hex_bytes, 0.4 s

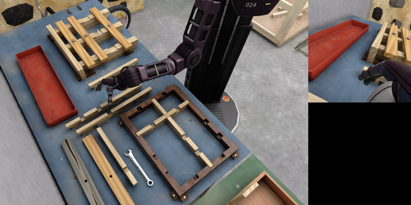R -207 788 549, -36 89 -27, -60 0 80, 81, tips 13 -7 104, 20 86 105, 5 87 105, -9 34 56, -18 33 50. Base. Camera 875, 0 84 55, 100 -1 0

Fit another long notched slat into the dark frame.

7FD7FD8088008008008478028998047FF76D8027FF76C801800800800800800800800800800
